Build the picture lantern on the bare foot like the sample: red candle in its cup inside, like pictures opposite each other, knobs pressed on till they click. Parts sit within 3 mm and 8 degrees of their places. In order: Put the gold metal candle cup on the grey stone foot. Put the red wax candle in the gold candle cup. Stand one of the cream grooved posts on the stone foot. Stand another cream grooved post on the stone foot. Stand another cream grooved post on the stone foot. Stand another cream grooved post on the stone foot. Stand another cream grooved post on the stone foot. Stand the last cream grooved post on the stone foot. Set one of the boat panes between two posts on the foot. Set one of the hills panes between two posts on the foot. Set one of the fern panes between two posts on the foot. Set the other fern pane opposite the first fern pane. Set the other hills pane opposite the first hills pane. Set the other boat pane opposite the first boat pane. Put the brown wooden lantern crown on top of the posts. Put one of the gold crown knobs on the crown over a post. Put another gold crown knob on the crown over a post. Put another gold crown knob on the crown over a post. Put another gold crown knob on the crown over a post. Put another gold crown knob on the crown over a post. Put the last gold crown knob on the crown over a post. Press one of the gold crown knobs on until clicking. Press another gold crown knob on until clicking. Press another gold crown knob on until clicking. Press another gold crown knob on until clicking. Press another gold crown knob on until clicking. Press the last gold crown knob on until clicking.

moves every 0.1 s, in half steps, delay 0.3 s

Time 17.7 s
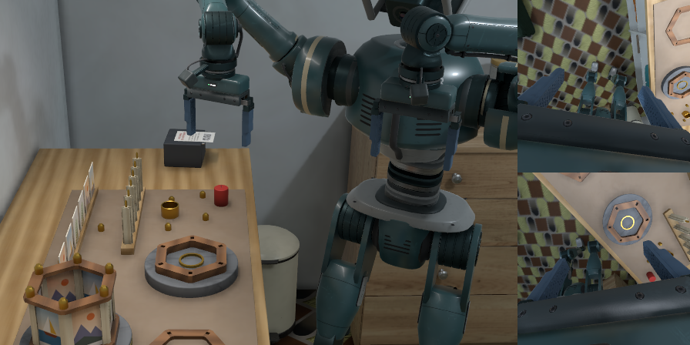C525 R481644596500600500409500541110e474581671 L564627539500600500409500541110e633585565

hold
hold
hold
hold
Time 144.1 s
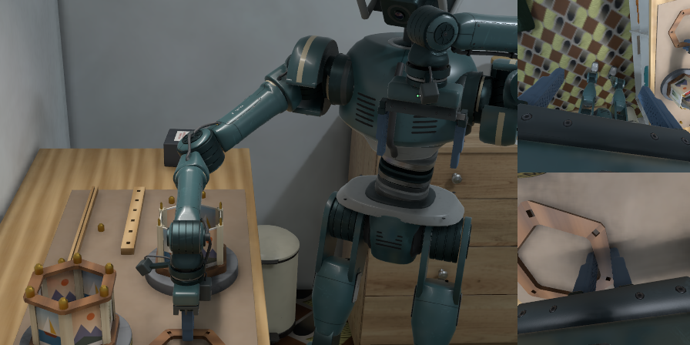C525 R469732558500600500496500600020e471666633 L566627540500600500407500537110e635585570

R496404528500508500500
R492416550501512498500
R492428569503516499500
R493438583502520501500
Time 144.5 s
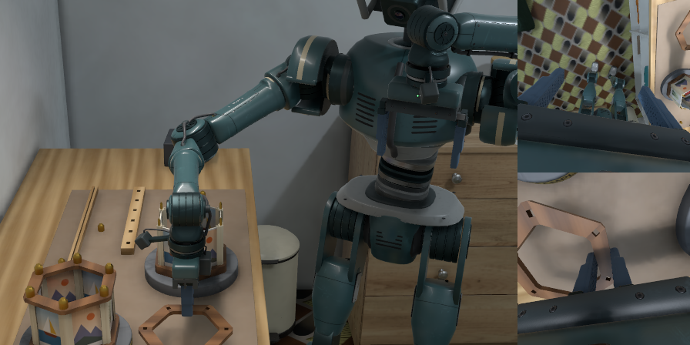C525 R469716559500600500497500600020e466660635 L566627540500600500407500537110e635585570

R498448593500520500500
R500456598501520498500
R502462599501520498500
R507468598501520498500
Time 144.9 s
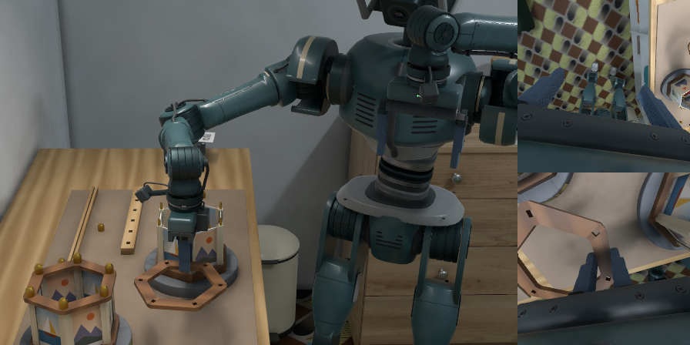C525 R468700572499600500509500600020e459654646 L566627540500600500407500537110e635585570

R510474602503520499500
R511478604503518499500
R513482605501518498500
R517488604501518498500
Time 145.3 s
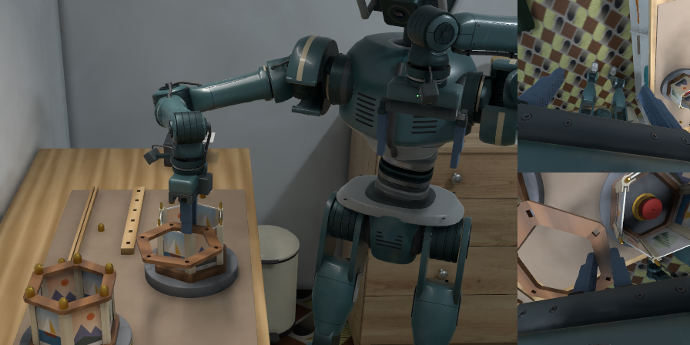C525 R468692591500600499521501598020e453649666 L566627540500600500407500537110e635585570

R518494602500518500500
R518506592500516500500
R516518578501512498500
R509526546501506498500
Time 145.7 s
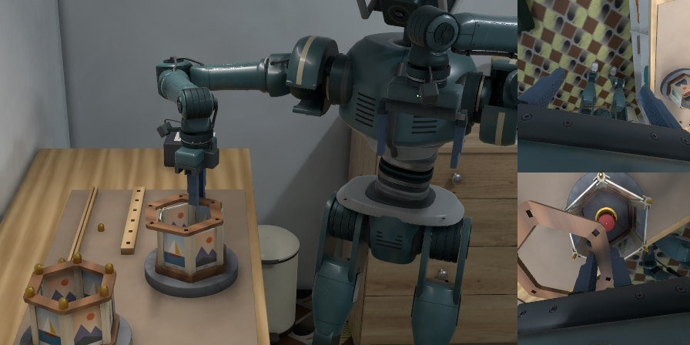C525 R471687615500600500536500593020e452640688 L566627540500600500407500537110e635585570

R502526518
R499518502
hold
hold
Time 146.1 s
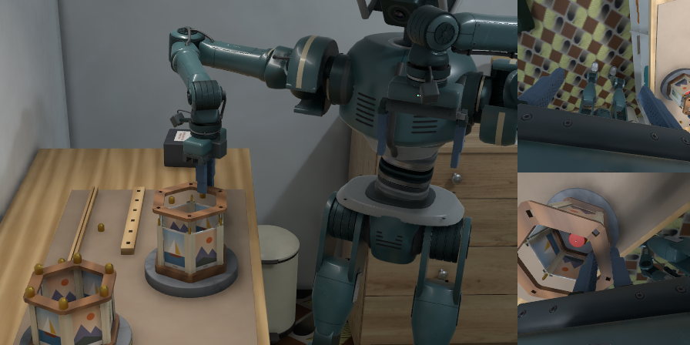C525 R474689631501600500544500590020e458628705 L566627541500600500407500537110e635585570

hold
R501502498
R501504498
R500508500
R500508500
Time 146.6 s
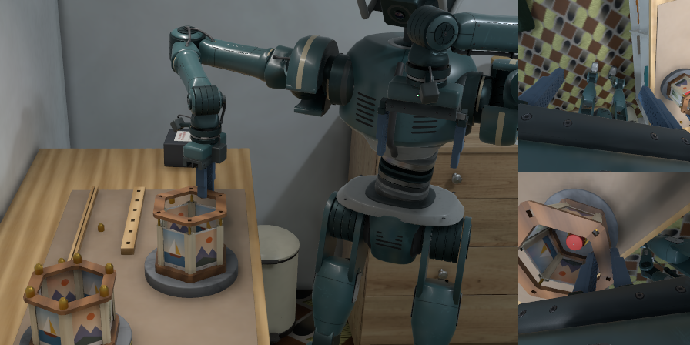C525 R474692632501600500544499590020e458627705 L566627540500600500407500537110e635585570

R500508500
R500510500
R500510500
R500510500
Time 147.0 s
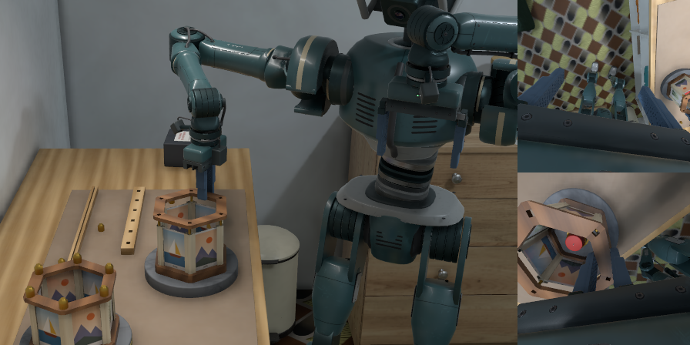C525 R474693632501600500544499590020e458628705 L566627540500600500407500537110e635585570

R500510500
R500510500
R500508500
R500508500
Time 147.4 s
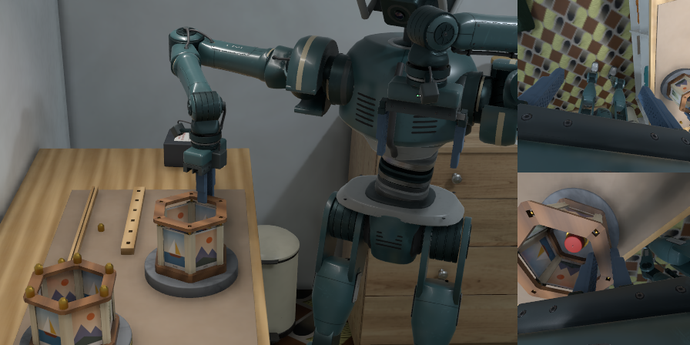C525 R474695632501600500544500590020e458628704 L566627540500600500407500537110e635585570

R500506500
R500504500
hold
hold
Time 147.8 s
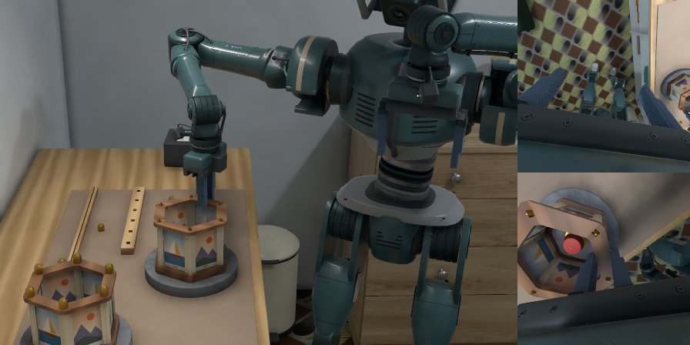C525 R474697632501600500544499590020e457628704 L566627540500600500407500537110e635585570

hold
R500500500500500500515
hold
hold
hold
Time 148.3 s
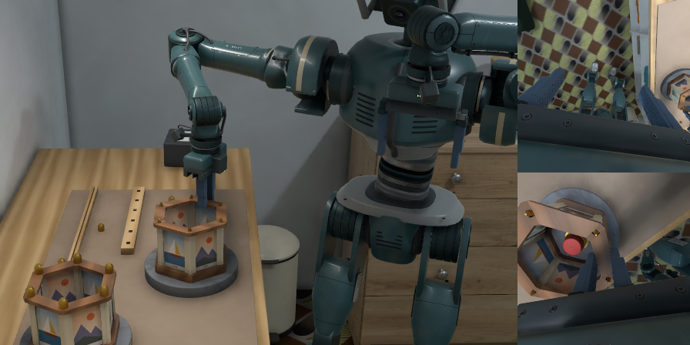C525 R474698632501600500544500590020e457628704 L566627540500600500407500537110e635585570

R500494500
R500480500
R495466509
R484454520
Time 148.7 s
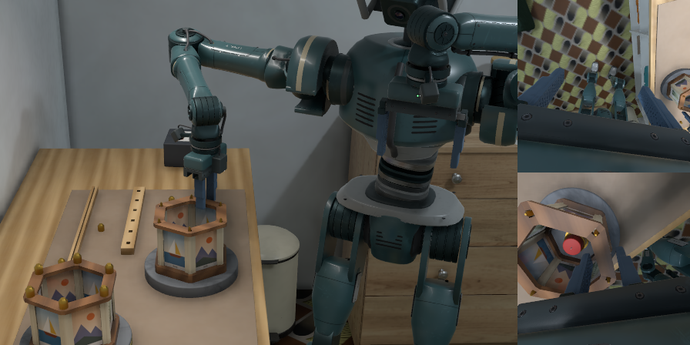C525 R474698632501600500544500590035e457628704 L566627540500600500407500537110e635585570

R471464538
R455490558
R446518572e549450558
R443538573
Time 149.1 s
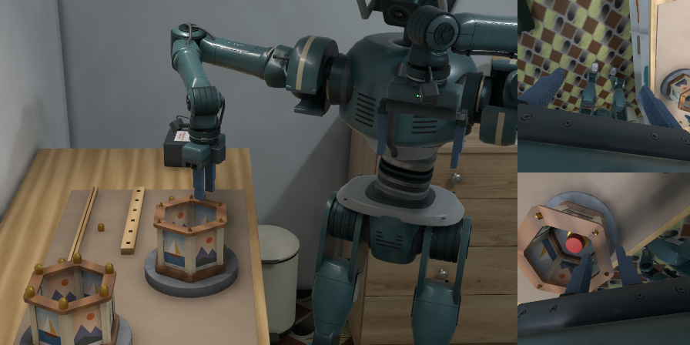C525 R472691634501600500544500590035e459625707 L566627540500600500407500537110e635585570

R446554567
R451562563
R455570560
R459576553
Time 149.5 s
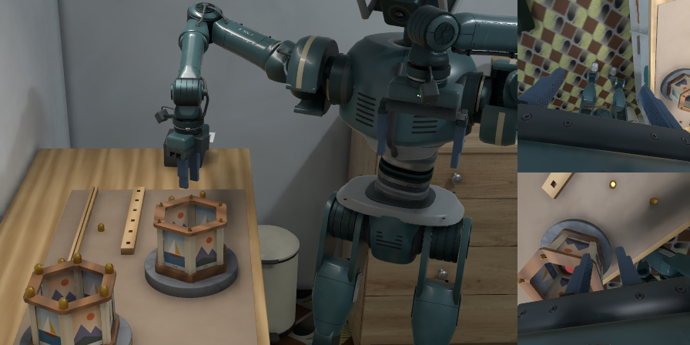C525 R461693647500600500544500590035e468615719 L566627540500600500407500537110e635585570

R467582543
R476584532
R485574518
R493552508
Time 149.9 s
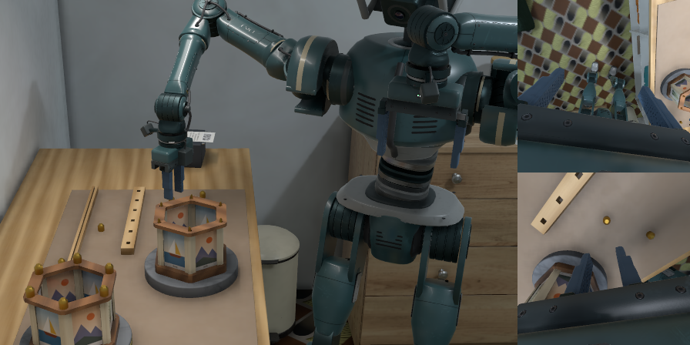C525 R452708660500600500544500590035e471612720 L566627540500600500407500537110e635585570

R499528502
hold
R500502500
hold
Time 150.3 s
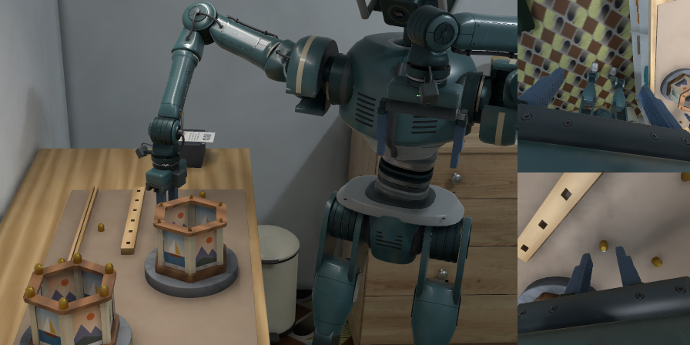C525 R448723665500600500544500590035e466616716 L566627540500600500407500537110e635585570

hold
R500506500
R500514500
R500524500
R498530499
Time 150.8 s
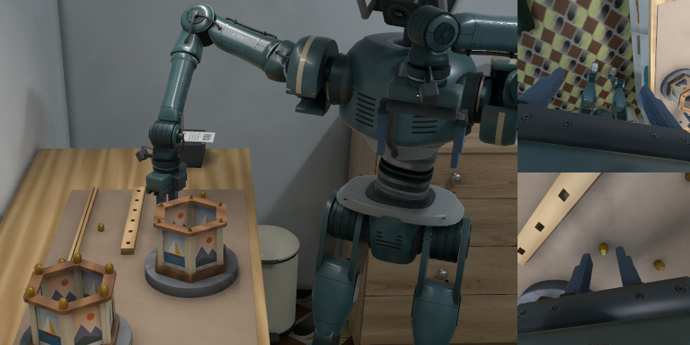C525 R448725665500600500544500590035e466617716 L566627540500600500407500537110e635585570

R500526500
R500518500
hold
hold
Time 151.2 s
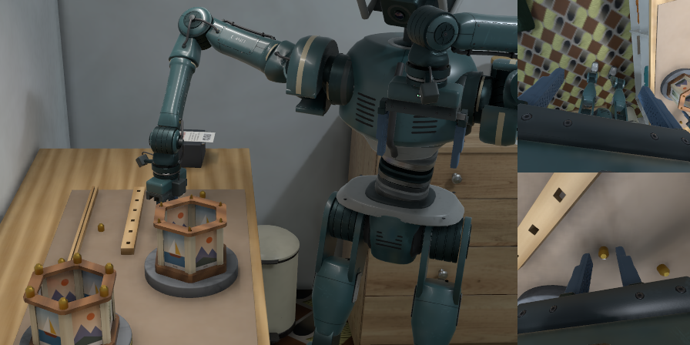C525 R448729665500600500544500590035e464619714 L566627540500600500407500537110e635585570

hold
R500500500500502500464
hold
hold
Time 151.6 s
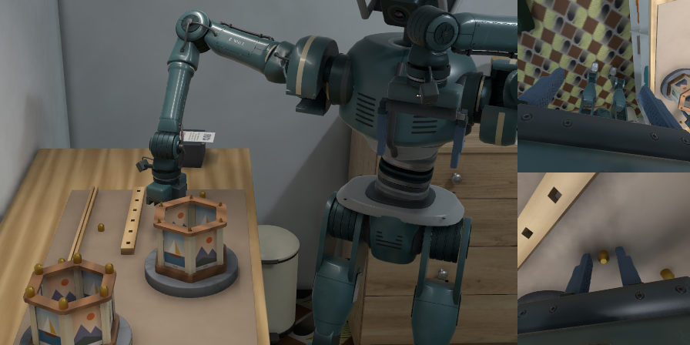C525 R448732665500600500544500590035e463620713 L566627540500600500407500537110e635585570

hold
hold
hold
R500490500
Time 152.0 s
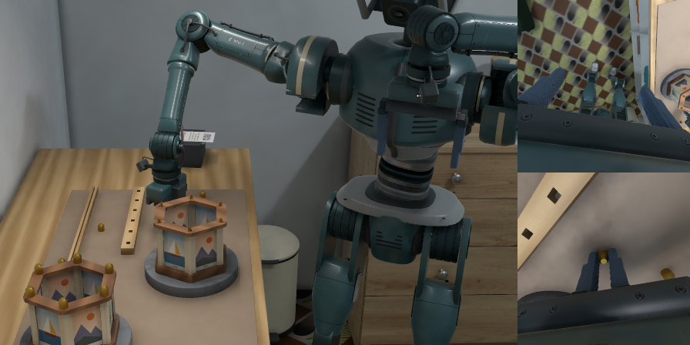C525 R448732665500600500545500589015e463620713 L566627540500600500407500537110e635585570

R500476500e510492512
R500450500e521482525
R501420498
R502404488
R510402467
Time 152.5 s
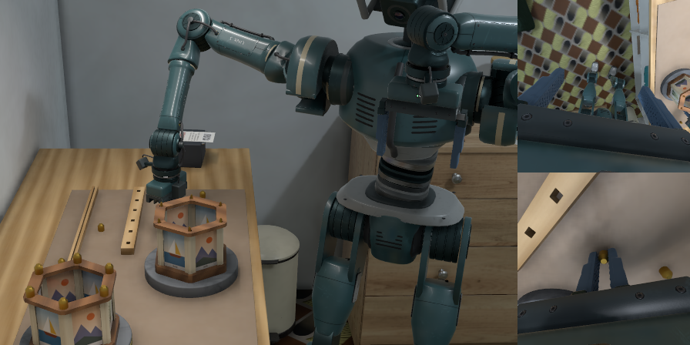C525 R448729665500600500545500589015e464619714 L566627540500600500407500537110e635585570

R516412444
R520422427
R525434415
R525440407
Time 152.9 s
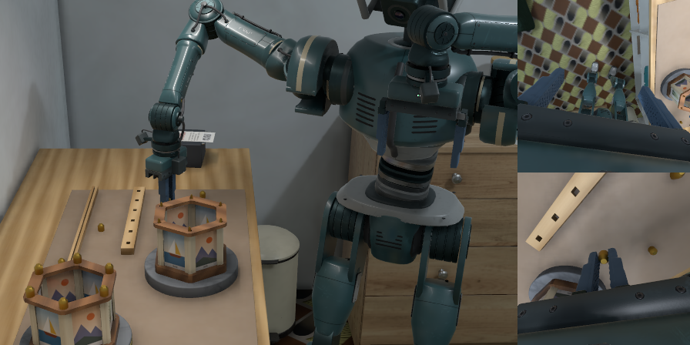C525 R449711662500600500545500589015e470613720 L566627540500600500407500537110e635585570

R527446403
R528452401
R528458400
R529462398
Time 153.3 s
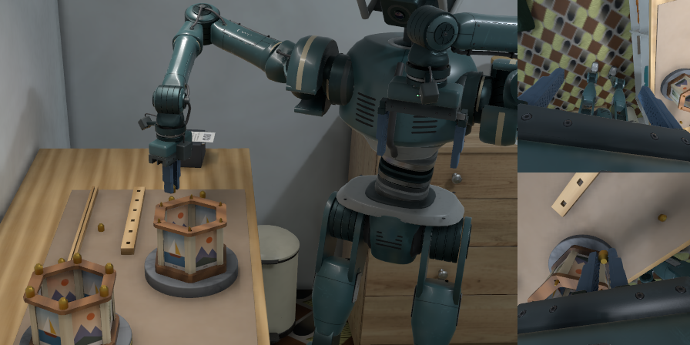C525 R454695644500600500545500589015e465618715 L566627540500600500407500537110e635585570

R528470395
R528478393e475574376
R528496400e488556381
R526520412500498500500
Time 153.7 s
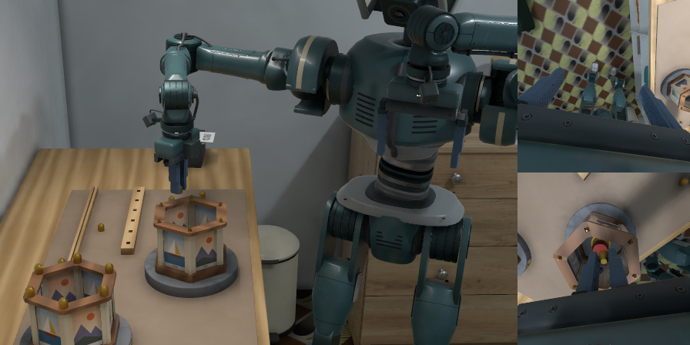C525 R460686623501600500545500589015e455633698 L566627540500600500407500537110e635585570

R521538437
R508542471
R502532494
hold
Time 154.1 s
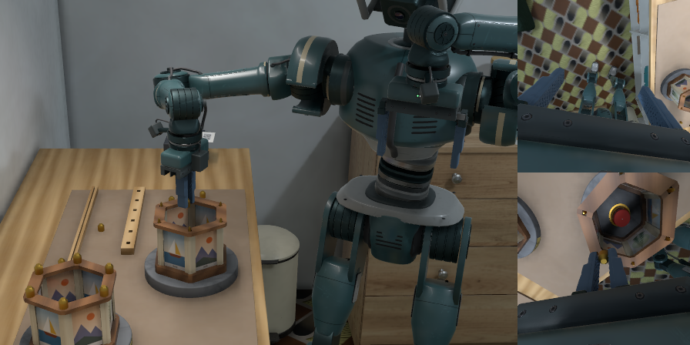C525 R466685602501600501544499590015e452646674 L566627540500600500407500537110e635585570

hold
R500500500
hold
R500502500
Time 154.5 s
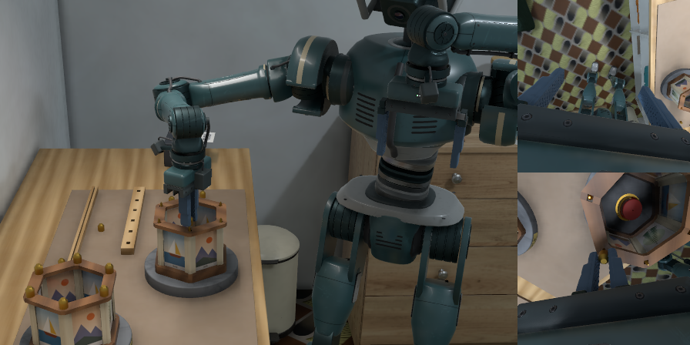C525 R467692598501600500544499590015e453649671 L566627540500600500407500537110e635585570

R500504500
R500506500499500502500
R500508500
R500508500
R500510500
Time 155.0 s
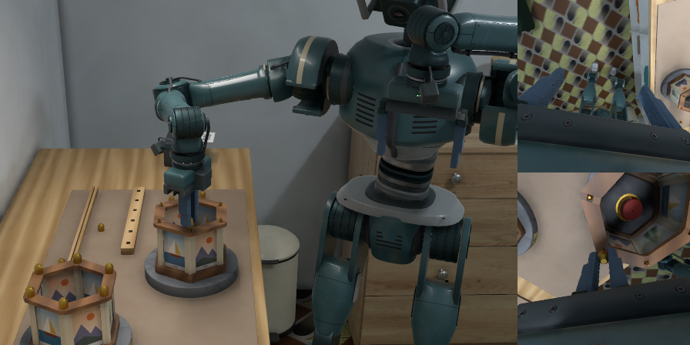C525 R467692598501600500544499590015e453649671 L566627540500600500407500537110e635585570

R500510500
R500510500
hold
R500502500
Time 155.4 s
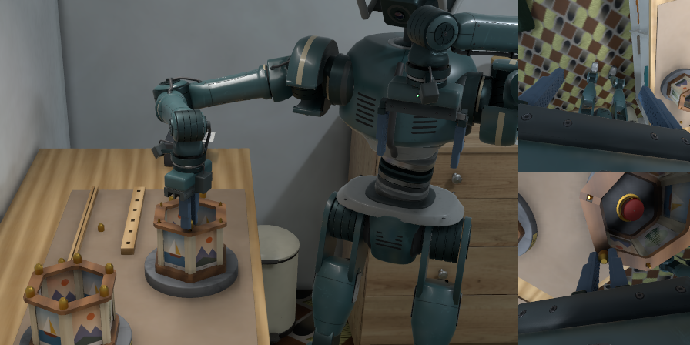C525 R467694598500600500544500590015e453650671 L566627540500600500407500537110e635585570

hold
hold
R500502500500500500521
hold
R500500500
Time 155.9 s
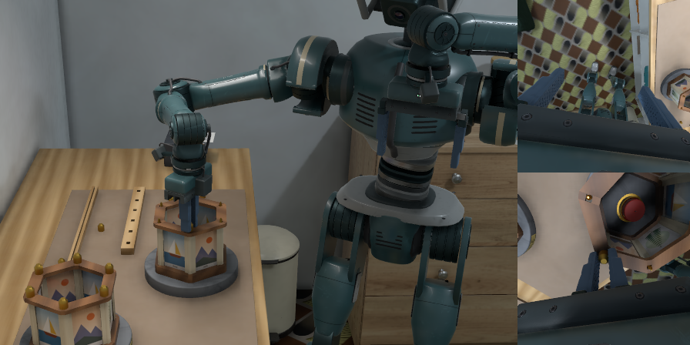C525 R467695598500600500544500590015e453650671 L566627540500600500407500537110e635585570

hold
hold
hold
R500492500
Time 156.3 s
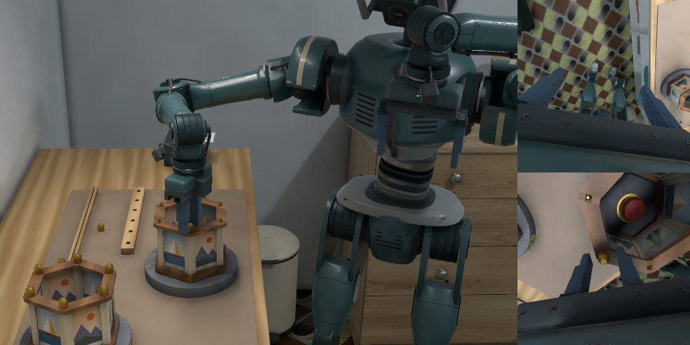C525 R467695598500600500544500590036e453650671 L566627540500600500407500537110e635585570

R500478500
R500462511
R500448528
R501452556
R503472584
